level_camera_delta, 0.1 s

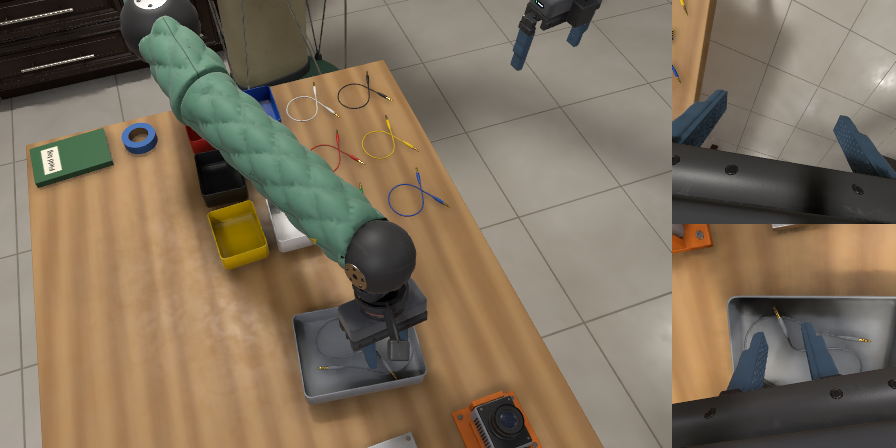R 70 787 283, 9 97 -22, -91 -1 -41, 36. L 348 626 747, 0 100 0, 88 0 48, 110. Camera 1634, 0 84 54, 100 0 0

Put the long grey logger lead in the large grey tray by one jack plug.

R494454513500500500500 L500499501500500500500
